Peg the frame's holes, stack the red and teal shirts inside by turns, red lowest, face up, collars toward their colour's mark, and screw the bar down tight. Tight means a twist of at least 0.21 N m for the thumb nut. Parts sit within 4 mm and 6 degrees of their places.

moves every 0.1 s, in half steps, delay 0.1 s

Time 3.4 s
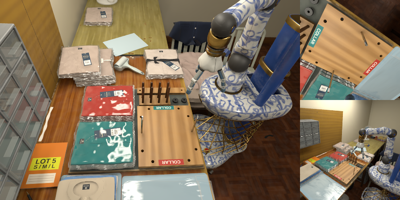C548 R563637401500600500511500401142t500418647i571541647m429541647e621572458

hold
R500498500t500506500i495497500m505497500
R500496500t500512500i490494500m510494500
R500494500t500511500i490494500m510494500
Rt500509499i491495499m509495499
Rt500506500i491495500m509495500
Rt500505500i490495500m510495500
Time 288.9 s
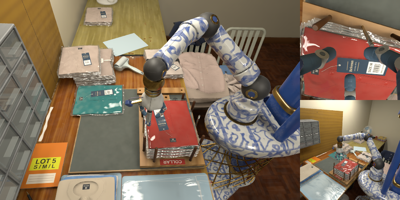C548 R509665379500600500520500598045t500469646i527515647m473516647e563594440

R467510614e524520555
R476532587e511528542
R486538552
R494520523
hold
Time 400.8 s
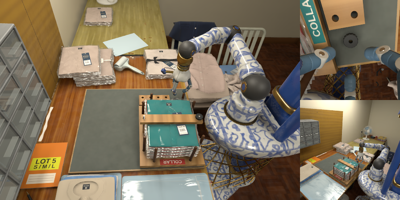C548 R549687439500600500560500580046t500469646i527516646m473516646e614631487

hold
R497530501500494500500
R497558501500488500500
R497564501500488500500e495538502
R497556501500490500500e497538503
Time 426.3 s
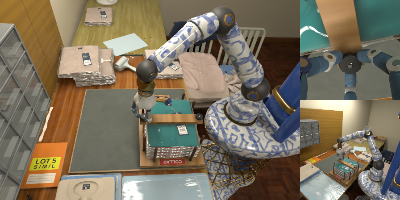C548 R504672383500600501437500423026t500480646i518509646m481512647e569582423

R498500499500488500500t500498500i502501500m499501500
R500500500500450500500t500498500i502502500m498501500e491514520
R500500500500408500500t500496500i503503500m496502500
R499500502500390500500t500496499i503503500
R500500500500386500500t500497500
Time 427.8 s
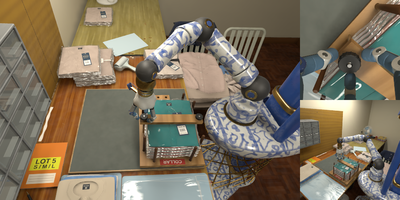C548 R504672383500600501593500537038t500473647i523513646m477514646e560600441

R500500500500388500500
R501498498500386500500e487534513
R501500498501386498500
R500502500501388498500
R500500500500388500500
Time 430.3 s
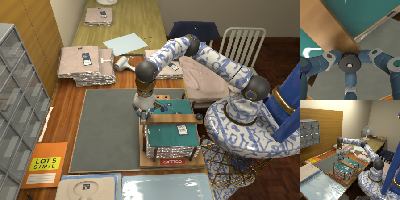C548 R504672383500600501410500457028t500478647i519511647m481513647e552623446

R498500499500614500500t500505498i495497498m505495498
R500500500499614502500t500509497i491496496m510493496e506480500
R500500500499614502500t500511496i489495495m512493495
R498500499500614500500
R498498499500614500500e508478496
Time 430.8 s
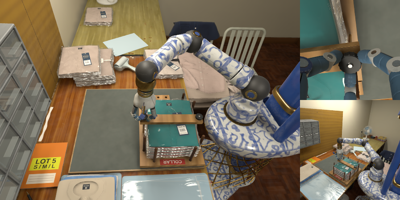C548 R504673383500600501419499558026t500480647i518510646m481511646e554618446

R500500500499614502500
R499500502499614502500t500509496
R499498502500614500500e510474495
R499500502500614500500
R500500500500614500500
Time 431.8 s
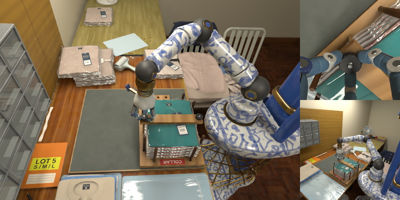C548 R504673383500600500593500535026t500480647i518510646m481512646e560602441

R502498501500614500500
R502498501500614500500
R502500501500614500500
R503498499500614500500e512470477
R503498499501614498500
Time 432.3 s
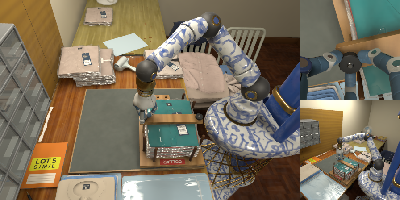C548 R504673383499600500568500427026t500480647i518510646m481512646e564593436

R503500499501614498500
R503498499500614500500
R501498498500614500500e514476473
R501500498500612500500
R501498498500606500500
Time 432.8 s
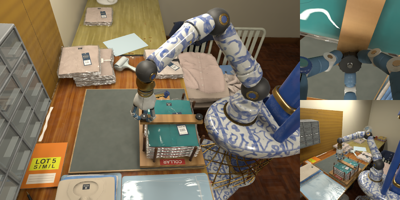C548 R504673383500600500467500406026t500480647i518510646m481511646e567585428

R501498498500566500500i488496495m511495495
R501498498500522500500
hold
hold
Rt500505498i494498498m506497498
R501498498500496500500t500501500i500499500m501500500
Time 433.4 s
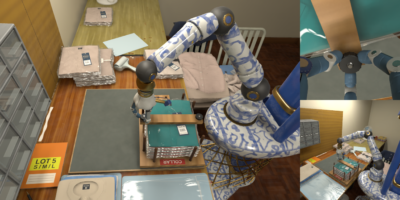C548 R504673383500600500433500426026t500480647i518510646m481512646e569582424

R501498498500494500500t500499500i501500500m499500500
R501500498500486500500t500498500i501501500m499501500
R500500500500448500500t500498499i502501499m499501499
R500500500500408500500t500498500i503502500m498502500e487522532
R499500502500390500500t500496500i504502500m497502500
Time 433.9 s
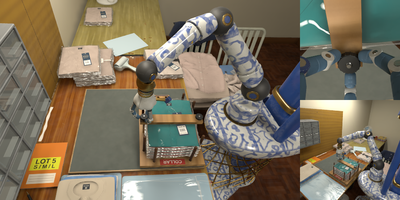C548 R504673383500600501456500410031t500477647i519511646m479513646e568583425

R499500502500388500500m498501500
R500500500500388500500i502501500m499500500
R500500500500388500500e485532531
R499500502500386500500
R499500502500386500500
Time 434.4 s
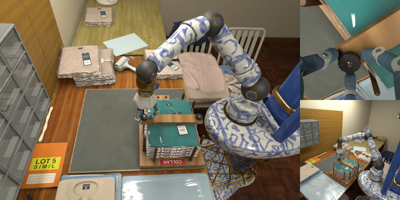C548 R504673383500600500557500418038t500473647i523513646m477514647e564591434

R500500500500388500500
R500500500500388500500e484536522
R500500500500388500500
R498500499500388500500
R498500499500386500500
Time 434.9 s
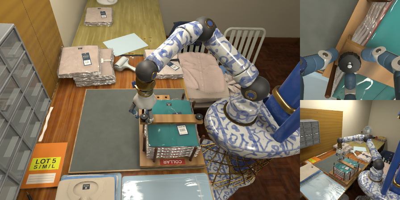C548 R504673383500600500599500511038t500473647i523513646m477514647e561600440

R500500500500386500500e486534516
R500500500500388500500
R501500498500388500500
R501500498500388500500e489532509
R500500500500388500500
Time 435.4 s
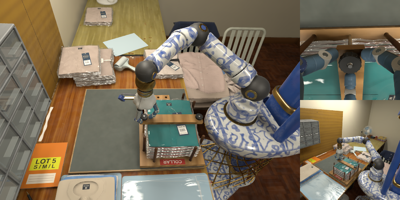C548 R504673383500600501538499593038t500473647i523513646m477514647e557608444

R500500500500388500500
R501498498500386500500e490530505
R501500498500386500500
R500500500500388500500
R500500500500388500500
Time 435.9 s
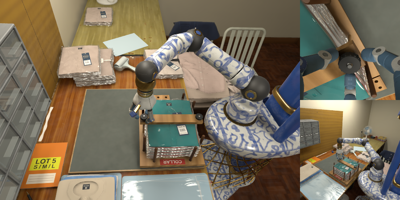C548 R504673383499600500437499578038t500473647i523513646m477514647e555616446

R500500500500388500500e490528503
R501500498500386500500
R502500501500386500500
R502500501500388500500e494522500
R500500500502396501500
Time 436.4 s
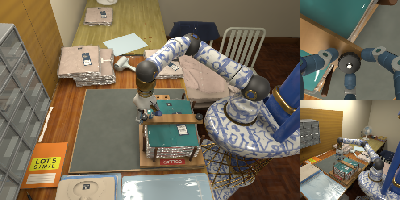C548 R504673382499600500400499493038t500473647i523513646m477514647e553622447

R501500498500434500500
hold
hold
R499500502502500501500
hold
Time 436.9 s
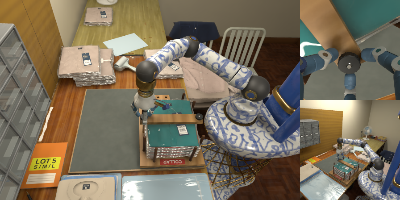C548 R504673382499600500416499445038t500473647i523513646m477514647e552625447

Rt500504499i498499500m502498500
R500500500500502500500t500506499i496498500m504497500
R500500500500504500500t500506500m504497500
R500498500500506500500t500504500i496498500m504498500
R500498500500512500500t500499500i496498500m505498500
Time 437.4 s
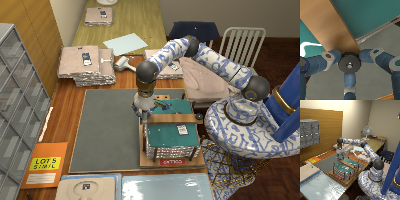C548 R504673383499600501416500446030t500477647i520512646m480511647e552625446

R501500498500550500500i496498500m501500500e500498500
R501500498500592500500t500504499i498499499m503498499
R500500500500610500500t500508498i494497497m507495496
R499500502498614499500t500510497i490495495m511491494e506480500
R499500502500614500500t500509496i490494495m511490494
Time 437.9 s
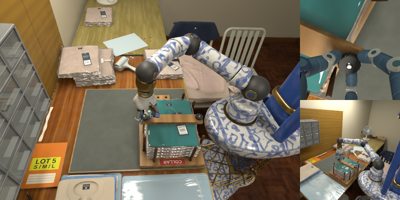C548 R504673382499600501401499513026t500479647i518510646m482513647e553621446

R500500500500614500500e507480498
R500498500499614502500i490495495
R500498500499614502500
R500498500500614500500e508476496
R500498500500614500500
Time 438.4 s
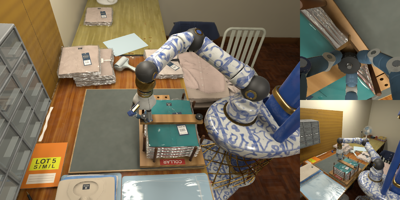C548 R504673383499600501465499594025t500479646i517510646m483513647e555615445

R502498501500614500500
R502498501500614500500e512472496
R500498500500614500500
R500498500500614500500
R503498499501614503500e512470489
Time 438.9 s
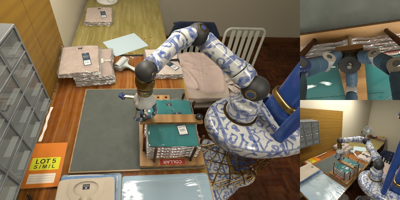C548 R504673383500600501566499575025t500479646i517510646m483513647e557608444

R503498499502614501500
R500498500500614500500
R500498500500614500500
R500498500500614500500e512470483
R500498500500614500500
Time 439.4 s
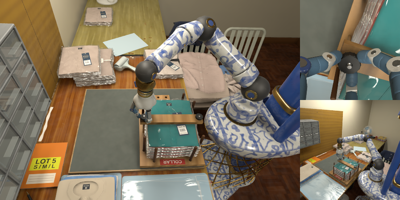C548 R504673383500600501597500477025t500479646i517509646m483513646e561599439

R501498498499612502500
R501498498502612501500e514470477
R500498500500614500500
R500498500500614500500
R500498500500614500500i490496496m508490495
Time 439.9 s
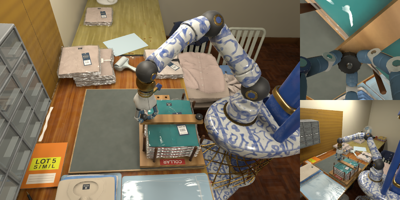C548 R504673383500600500536500407025t500479646i518509646m483513646e565590434

R500500500500614500500e512476472
R500498500500614500500
R500498500500606500500
R500498500500566500500
R500498500500524500500t500508497i491498497m506490496
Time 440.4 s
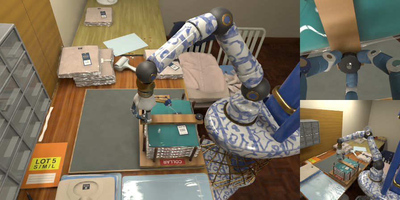C548 R504673383500600501433500426025t500479646i517509646m483513646e568583425

Rt500507497i493498497m505491496
Rt500508497i491498497m506490496
Rt500507498i493498497m506493497
R499498502500498500500t500502499i498499499m502498499
R499498502500496500500t500499500i501500500m500501500
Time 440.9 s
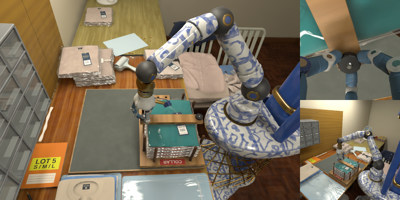C548 R504673383500600500429500429026t500479647i518510646m483513647e568583424

R500498500500496500500i501500500m499500500
R500500500500488500500t500498500i501501500m498501500
R502500501500450500500t500498500i502501500m498501500
R501500503500410500500t500496500i503502500m497502500e490520530
R501500503500392500500t500497500
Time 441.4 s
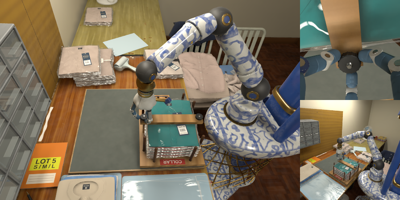C548 R504673383500600500444500417031t500476647i520511647m481514647e568583425

R499500502500388500500i502502500m497500500
R500500500500386500500i502501500m498499500
R500500500500388500500i501501500m498498500e484532528
R500500500500388500500
R500500500500388500500
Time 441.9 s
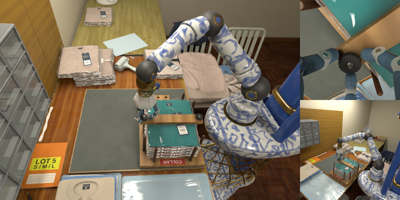C548 R504673383500600500553500415037t500473647i523513647m477514647e564591434

R500500500500386500500e483534524
R500500500500386500500
R498500499500388500500
R500500500500388500500e486534516
R500500500500388500500
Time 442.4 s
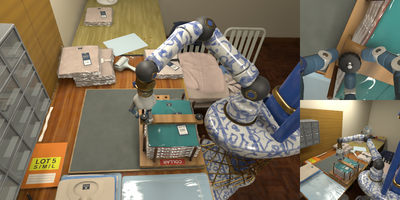C548 R504673383500600500600500495037t500473647i523513647m477514647e561600440

R500500500500388500500
R498498499500388500500e485534512
R498500499500388500500
R500502500500388500500
R501500498500388500500e489530507
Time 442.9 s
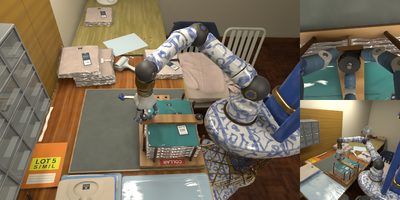C548 R504673383500600501543500590037t500473647i523513647m477514647e557609444

R501498498500388500500
R501500498500386500500
R501500498500386500500e490526503
R500500500500388500500
R500500500500388500500e490528503
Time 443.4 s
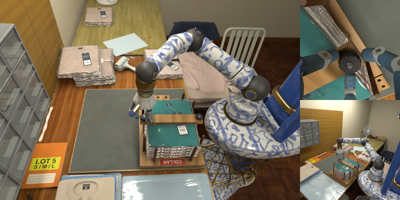C548 R504673383499600500441499581037t500473647i523513647m477514647e555616446

R502500501500386500500
R501500498501386498500
R500500500501388498500e494522500
R501500498500388500500
R502500501500396500500
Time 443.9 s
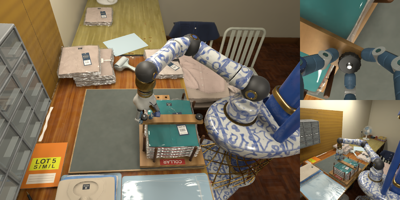C548 R504673383500600500401500488037t500473647i523513647m477514647e553622446

R502500501500434500500e496514501
R500500500500476500500
hold
hold
R500500500500504500500t500503500i498499500m503498500
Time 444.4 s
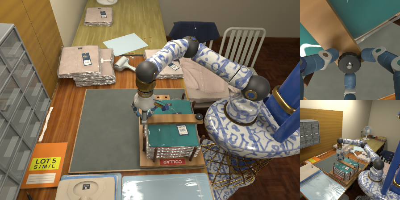C548 R504673383500600500414500449037t500473647i523513647m477514647e552625446

Rt500505500i496498500m505497500
R500500500500504500500t500505500
R500498500500512500500t500505500i496498500m505497500
R500498500500552500500t500500499i496497500m501499500
R500500500500592500500t500500499i496497500m500499499e504486499
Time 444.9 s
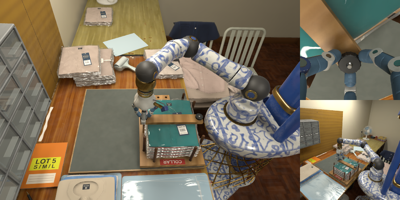C548 R504673383500600500409500459028t500478647i519511647m481512648e552625446

R500500500500610500500t500503499i498500499m504497498
R499500502500614500500t500507498i494498497m508494496
R499500502500614500500t500510497i490496495m512491495e506480500
R500498500500614500500t500511496i489494495m511489494
R500498500500614500500t500509497i491495496m509489495
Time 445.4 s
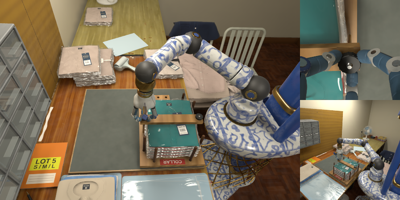C548 R504673383500600501412500548026t500478647i518509646m483514647e553620446

R500498500499614502500t500507497i493496497m506490496e507478498
R500498500499614502500
R500500500500614500500t500508497i493497497
R500500500500616500500m507490496e509472492
R500498500500614500500
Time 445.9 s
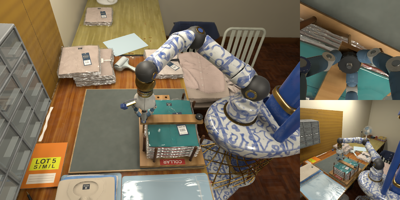C548 R504673383500600501512499599026t500478647i518509646m483513647e556613445

R500498500500614500500
R500500500502614501500e511472491
R500500500502614501500
R500498500500614500500m506489496
R500498500500614500500e513470487
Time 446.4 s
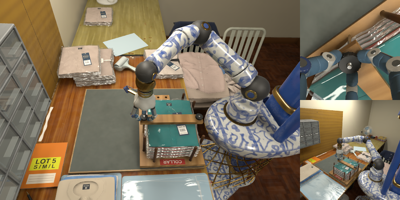C548 R504673383500600501589500546026t500479647i518509646m483514647e559605442

R500498500500614500500t500509496i492496496m507488495
R500498500500616500500t500508497i493497497m505489496
R500500500500616500500t500509497m506488496e515468482
R502500501500616500500t500509496i490497496m508489495
R502498501502614501500i488500496
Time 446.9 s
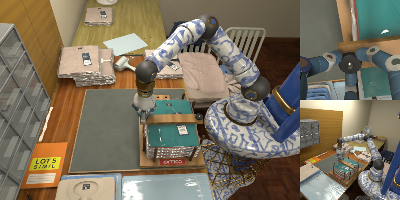C548 R504673383500600500576500435025t500480646i520505646m483513647e562596438

R503498499502614501500t500509496i487504496m508486494e513470475
R503498499500614500500i485508496m505481494
R498500499500614500500t501510496i488507497
R496498501500612500500i491505498
R498498499500596500500t501510496i488507498
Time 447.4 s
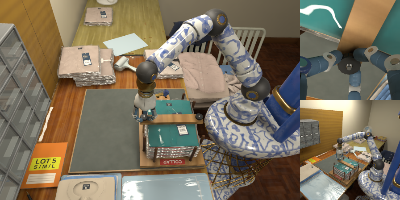C548 R505673383500600501490501401024t500479646i518504645m487517646e566587430

R497500501500578500500e508486482
R499500504500570500500t501511495i492500497m502481495e511482474
R498498506500552500500e516476465
R501498504502524501500t501512495i496496497m497481497
hold
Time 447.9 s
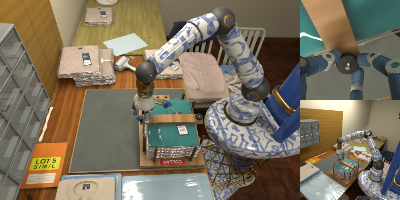C548 R504673382500600501426500432023t500478647i514511645m493518644e569582422

R500498506500502500500
Rt501512495i496496498m496483498
R502498507500500500500t500506498i498498499m499493499
R502498505500498500500t500499500i499500500m499500500
R501498504500496500500i500501500m498500500
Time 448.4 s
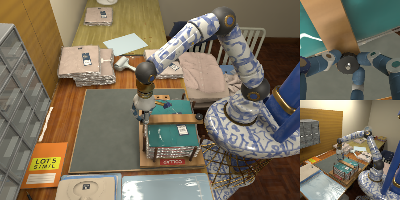C548 R504673383500600501426500433024t500478647i515511645m494519644e569581421

R501498504500494500500t500498500i501500500m497499500
R501500504500466500500t500498500i502500499m497499500
R501500503500424500500t500496500i502501499m496500500
R501500503500396500500i505501500m488499502
R502502501500388500500t500498500i506500501m487499502
